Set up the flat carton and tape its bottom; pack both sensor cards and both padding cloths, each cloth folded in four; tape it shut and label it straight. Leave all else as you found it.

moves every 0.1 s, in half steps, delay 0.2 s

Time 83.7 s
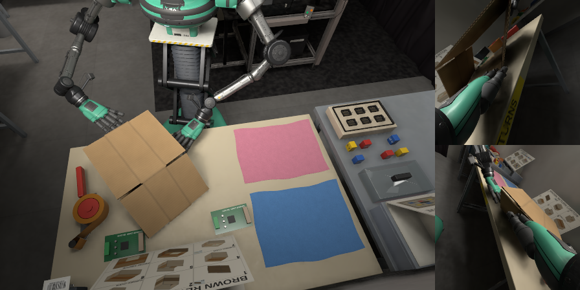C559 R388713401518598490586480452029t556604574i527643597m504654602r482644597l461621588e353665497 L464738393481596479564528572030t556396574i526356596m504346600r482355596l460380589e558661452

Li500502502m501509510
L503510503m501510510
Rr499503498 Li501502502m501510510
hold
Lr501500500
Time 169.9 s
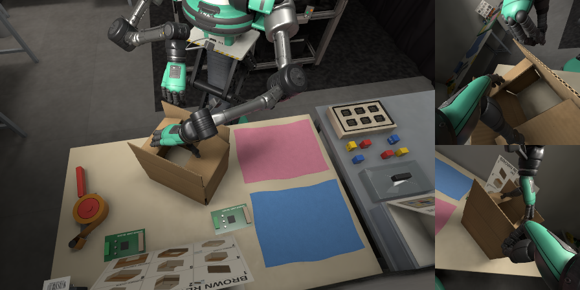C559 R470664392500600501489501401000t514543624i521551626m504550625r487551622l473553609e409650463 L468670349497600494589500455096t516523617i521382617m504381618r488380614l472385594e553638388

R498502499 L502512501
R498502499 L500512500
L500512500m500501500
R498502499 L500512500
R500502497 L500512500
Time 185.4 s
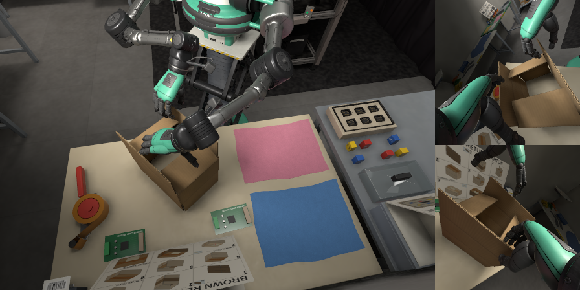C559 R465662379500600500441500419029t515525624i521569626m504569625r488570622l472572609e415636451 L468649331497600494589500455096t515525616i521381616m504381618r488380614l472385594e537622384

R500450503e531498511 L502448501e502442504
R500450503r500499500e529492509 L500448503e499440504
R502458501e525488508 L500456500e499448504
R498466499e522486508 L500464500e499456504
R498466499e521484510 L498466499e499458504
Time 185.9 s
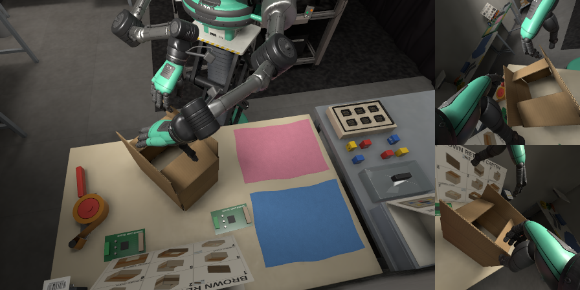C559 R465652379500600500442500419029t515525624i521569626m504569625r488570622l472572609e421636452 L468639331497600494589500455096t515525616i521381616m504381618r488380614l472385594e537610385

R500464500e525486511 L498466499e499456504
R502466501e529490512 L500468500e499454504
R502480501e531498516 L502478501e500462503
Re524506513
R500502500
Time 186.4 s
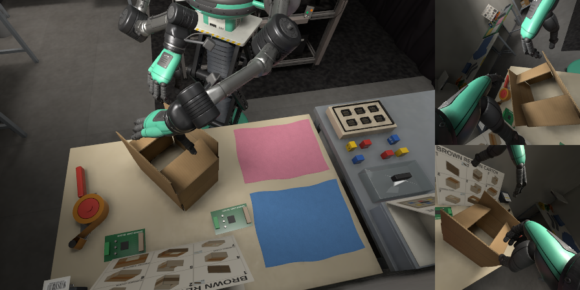C559 R465642379500600500441500419029t515525624i521569626m504569625r488569621l472572609e427633455 L468630331497600494589500455096t515525616i521381616m504381618r488380614l472385594e536598386

hold
hold
hold
B500499502
B501495507
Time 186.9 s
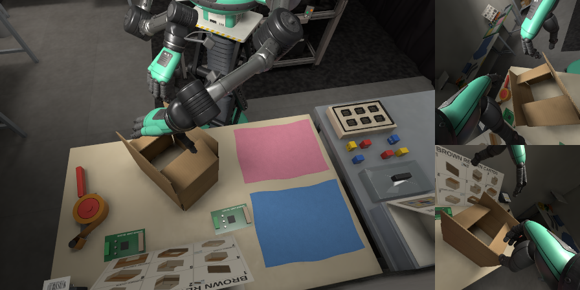C559 R465642379500600499441500419029t515525624i521569626m504569625r488569621l472572609e430634456 L468630331497600494589500455096t515525616i521381616m504381618r488380614l472385594e537596386

B502489515
L497498500 B503482524
B504476534
B505469542
B506464550
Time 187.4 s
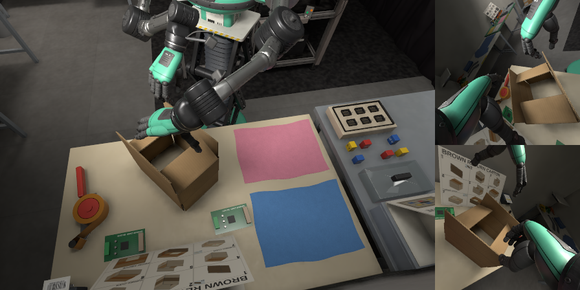C559 R467642379500600499445499417029t515525624i521569626m504569625r488569621l472572609e427634455 L471630331497600494591500459096t515525616i521381616m504381618r488380614l472385594e537596389

B508459557
B509455564
B510450570
B511446575
B512443579
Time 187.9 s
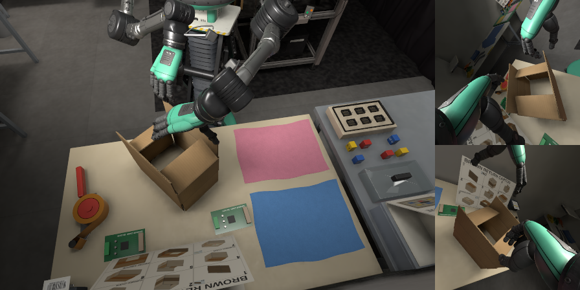C559 R468641380500600499461499408029t515525624i521569626m504569625r488569621l472572609e416634447 L482629334498600493597500476096t515525616i521381616m504381618r488380614l472385594e536596403

B512441582
B513440585
B514439586
B514439586
B513439585
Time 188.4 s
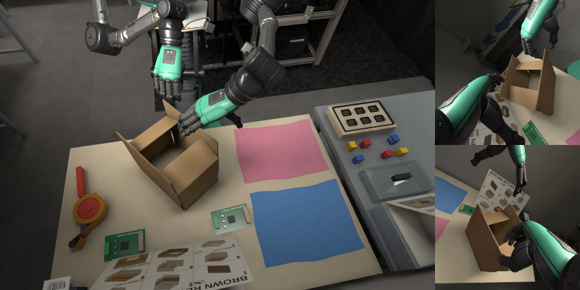C559 R471641382500600499489499401029t515525624i521569626m504569625r488569621l472572609e402634431 L497629342500600493600500505096t515525616i521381616m504381618r488380614l472385594e529596423

B513440584
B512442581
B511445577
B510448572
B510452567
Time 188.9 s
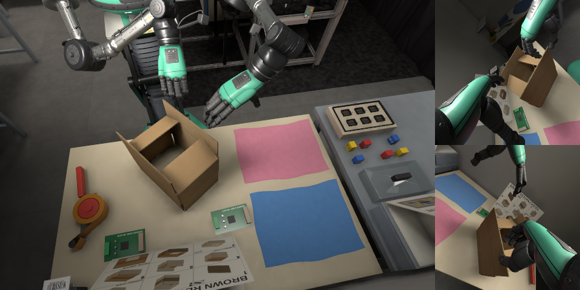C559 R473641384501600500519499402029t515525624i521569626m504569625r488569621l472572609e392634410 L510629353502600494594500535096t515525616i521381616m504381618r488380614l472385594e516596441

B509456561
B508461555
B506467547
B505473538
B503478530
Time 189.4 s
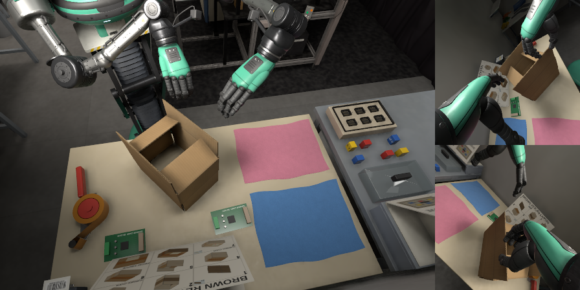C559 R474641386501600500542500409029t515525624i521569626m504569625r488569621l472572609e390634393 L517629365504600494583500556096t515525616i521381616m504381618r488380614l472385594e503596452

B502484521
B501492512
hold
hold
hold
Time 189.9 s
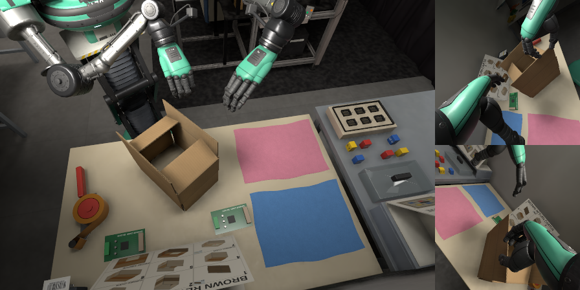C559 R474641387501600500551500414029t515525624i521569626m504569625r488569621l472572609e390634386 L519629370504600495577500564096t515525616i521381616m504381618r488380614l472385594e497596455

hold
hold
hold
B505500500
B513500500
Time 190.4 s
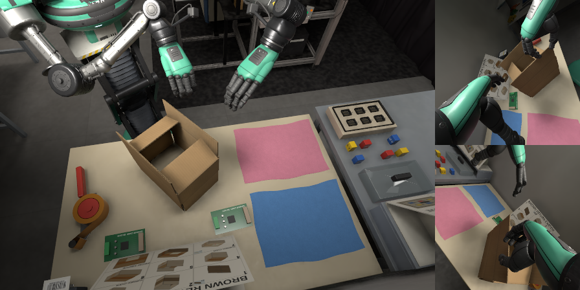C559 R475641388501600500551500414029t515525624i521569626m504569625r488569621l472572609e390634386 L520629371504600495577500564096t515525616i521381616m504381618r488380614l472385594e497596456

B521500500
B523500500
B521500500
B513500500
hold
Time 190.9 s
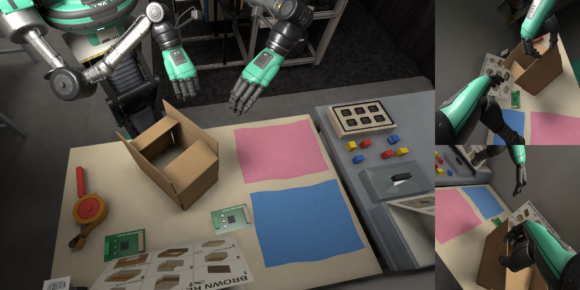C559 R479641382501600500551499414029t515525624i521569626m504569625r488569621l472572609e394634380 L524629365504600495577500564096t515525616i521381616m504381618r488380614l472385594e501596450

hold
hold
hold
hold
hold
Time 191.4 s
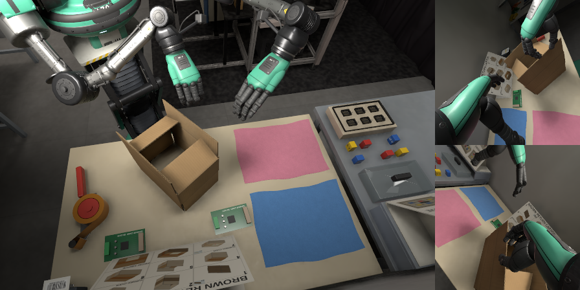C559 R481641380501600500551499414029t515525624i521569626m504569625r488569621l472572609e396633378 L525629363504600495577500564096t515525616i521381616m504381618r488380614l472385594e503596447

hold
hold
hold
hold
R489500491500492500500e485496481
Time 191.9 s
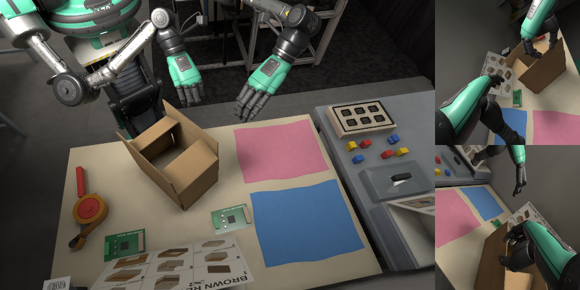C559 R481642379501600500551500414029t515525624i521569626m504569625r488569621l472572609e396634377 L526630362504600495577500564096t515525616i521381616m504381618r488380614l472385594e503596447

R479500482500484500500i500501500m500501501r500501500e466490460
R465500473500476500500e447488446
R457498468500468500500t500499500m500501500l500501500e434488445
R452498466502466501500r500501500e427494453
R455496466502466501500i500501500
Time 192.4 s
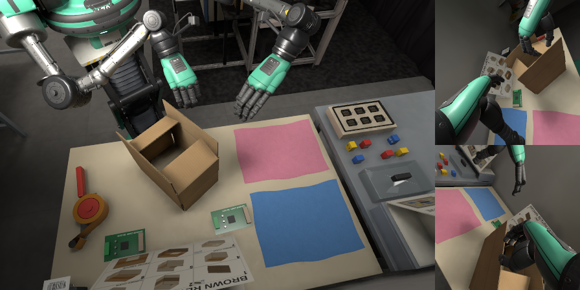C559 R477642376501600500559499419030t515525624i521569626m504569626r488570622l472572609e390632371 L526630362504600495577500564096t515525616i521381616m504381618r488380614l472385594e503596447

R458500466500466500500m500501500l500501500
R461500466500466500500t500499500r500501500
R462498464500466500500
R464498466500466500500i500501500m500501500l500501500
R466498465500466500500
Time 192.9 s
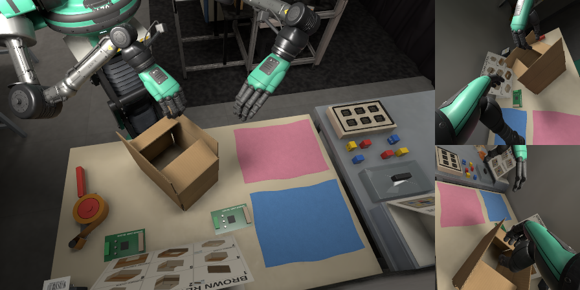C559 R466641368501600500581499441031t515524624i521570626m504570625r488571622l472573609e372632362 L526629362504600495577500564096t515525616i521381616m504381618r488380614l472385594e503596447

R469500465502466501500t500499501r500501500
R472500465502466501500
R476500466500466500500t500499500m500501500l500501500
R481500467500466500500
R484498467500466500500t500499500i500501500r500501500
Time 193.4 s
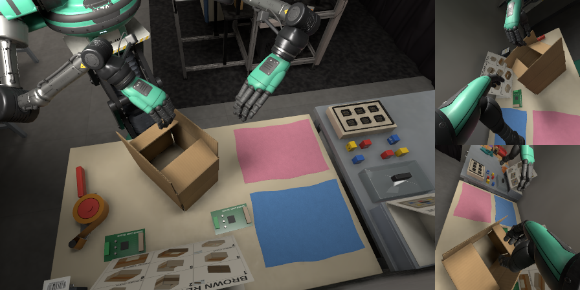C559 R457641359500600500595500469034t515522625i521571626m504571625r488572622l472574609e358630359 L526629362504600495577500564096t515525616i521381616m504381618r488380614l472385594e503596447

R486498467500466500500
R489500467500466500500
R495500469500466500500
R499498467500466500500
R500500466500466500500
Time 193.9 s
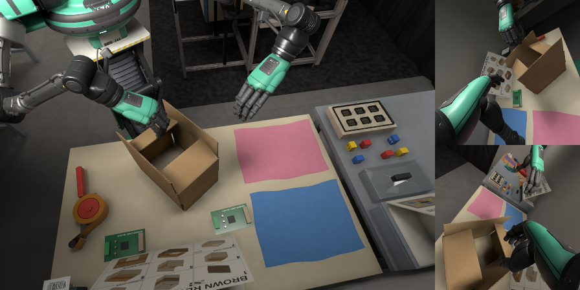C559 R453641350500600500600500500036t515521625i521572626m504572625r488573622l472574609e353628357 L526629362504600495577500564096t515525616i521381616m504381618r488380614l472385594e503596447

R502502462500466500500
R501502459500466500500
R503502457500466500500
R504504456500466500500
R506504457500466500500
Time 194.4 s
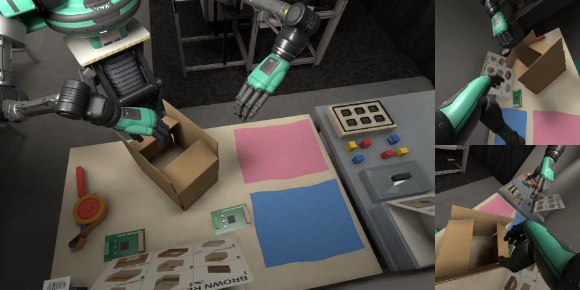C559 R453642341500600500595500530036t515521625i521572626m504572625r488573622l472574609e358625355 L526629362504600495577500564096t515525616i521381616m504381618r488380614l472385594e503596447

R504506459499466502500
R504508461499466502500
R505510467500466500500
R502510473498466499500
R501510480498466499500
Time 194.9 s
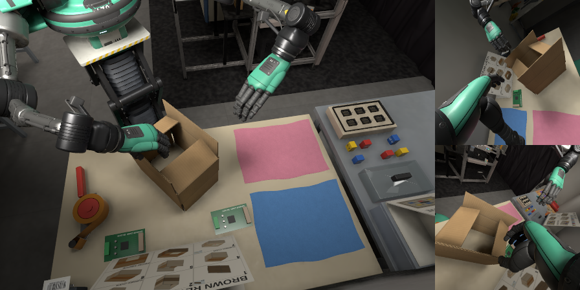C559 R454643329500600500582500558036t515521625i521572626m504572625r488573622l472574609e369618354 L526629362504600495577500564096t515525616i521381616m504381618r488380614l472385594e503596447

R502512486499466502500
R501522493499476502500
R500532497500488500500
R498536499500496500500
R500530500
